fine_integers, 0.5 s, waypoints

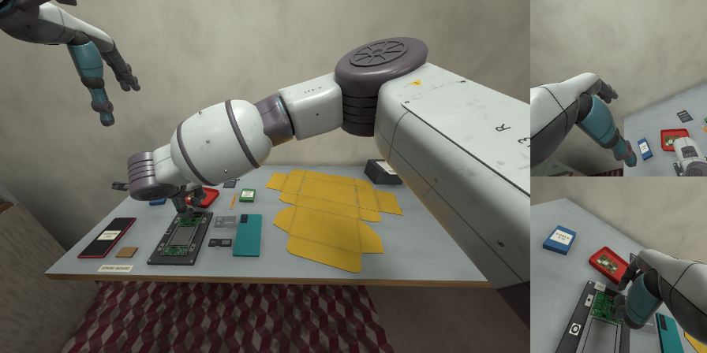R 742 160 842, 7 -2 -100, 96 -29 7, 2, tips 24 42 133, 27 75 135, 9 54 93. L 731 247 1190, 35 2 -94, -94 0 -35, 119, tips 22 14 152, 30 -130 154, 6 -130 154. Base. Camera 267 -12 1248, 84 -12 -52, -14 -99 0
74213,15969,84157,24750,18440,647,234,2401,4159,13311,2704,7460,13536,860,5407,9304,73138,24680,119018,-20203,20210,-3378,11900,2154,1362,15192,2991,-12962,15359,581,-13013,15448,0,0,0

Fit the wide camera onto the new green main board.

73781,15494,84265,24730,18564,585,214,2416,4124,13302,2701,7439,13529,860,5411,9320,73140,24663,119018,-20201,20205,-3368,11900,2154,1362,15192,2991,-12961,15359,581,-13012,15448,3,11,-1
